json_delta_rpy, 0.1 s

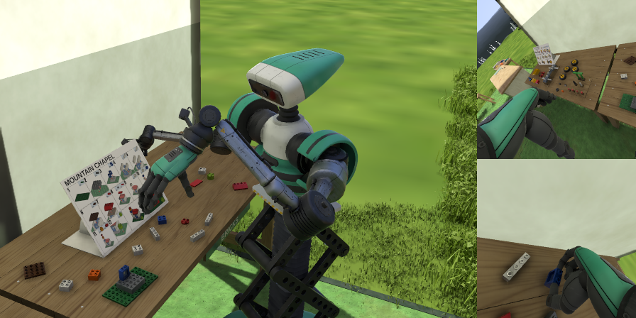R 292 -774 825, 1 0 -100, 5 -100 0, 15, tips 17 25 107, 18 67 108, 6 44 65, -10 41 58, -21 40 52. L 544 229 1239, 0 0 -100, -100 0 0, 96, tips 15 12 123, 21 -106 124, 4 -106 125, -13 -107 122, -28 -104 102. Base. Camera 889 1122 1798, -47 -77 -43, -86 50 3

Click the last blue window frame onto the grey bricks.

{"right": {"position": {"x": -13.5, "y": 20.8, "z": 8.7}, "rotation": {"roll": -0.1, "pitch": -0.1, "yaw": 5.0}, "grip": 0.00, "middle": {"middle_x": 0.0, "middle_y": 1.0, "middle_z": 0.2}, "ring": {"ring_x": -0.9, "ring_y": 0.7, "ring_z": -0.5}}}
